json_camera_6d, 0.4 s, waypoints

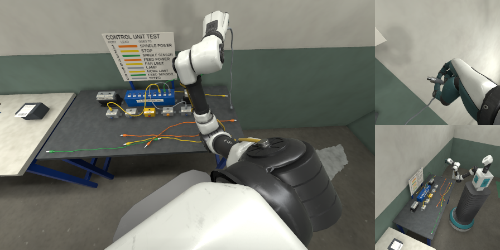R 107 -332 467, 42 -30 86, -15 -95 -26, 3, tips 15 33 107, 19 57 108, 7 45 62, -10 43 56, -23 42 51. Base. Head -33 55. Camera 730, 0 -57 -82
{"arm": {"position": [0.107, -0.332, 0.467], "rotation": [-0.896, 0.014, 0.445, -0.145, -0.954, -0.263], "gripper": 0.003, "thumb": [0.015, 0.033, 0.107], "index": [0.019, 0.057, 0.108], "middle": [0.007, 0.045, 0.062], "ring": [-0.010, 0.043, 0.056], "little": [-0.023, 0.042, 0.051]}, "base": [0.000, 0.000, 0.000], "head": [-0.576, 0.959]}

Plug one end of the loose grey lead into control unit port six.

{"arm": {"position": [0.036, -0.342, 0.524], "rotation": [-0.895, 0.014, 0.446, -0.146, -0.953, -0.264], "gripper": 0.000, "thumb": [0.018, 0.049, 0.099], "index": [0.022, 0.043, 0.099], "middle": [0.007, 0.045, 0.062], "ring": [-0.010, 0.043, 0.056], "little": [-0.022, 0.042, 0.051]}, "base": [0.000, 0.000, 0.000], "head": [-0.576, 0.959]}
